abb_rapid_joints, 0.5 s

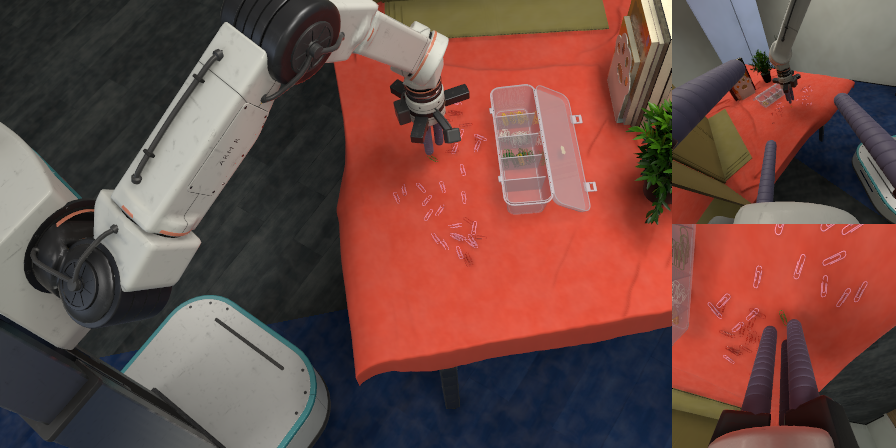R joints 123 10 3 88 -5 -42 -95, 652 -302 56, 0 -3 -100, -93 -38 1, 16. L joints 123 37 31 83 61 -83 86, 664 104 351, -7 -99 -15, -100 6 1, 116. Torso joints 718. Camera 54 -769 1117, 29 42 -86, 60 -78 -18
T_ROB_R: MoveAbsJ [123.3,10.3,2.8,87.7,-5.5,-42.1,-95.0], vmax, fine, tool0;
T_ROB_R: g_MoveTo 16.4;
T_ROB_L: MoveAbsJ [122.8,36.7,30.5,82.5,60.9,-82.9,85.5], vmax, fine, tool0;
T_ROB_L: g_MoveTo 116.0;
Set_torso [718.3];

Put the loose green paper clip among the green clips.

T_ROB_R: MoveAbsJ [119.6,11.0,3.7,85.6,-6.8,-40.4,-97.1], vmax, fine, tool0;
T_ROB_L: MoveAbsJ [122.7,36.7,30.5,82.4,60.9,-82.9,85.5], vmax, fine, tool0;
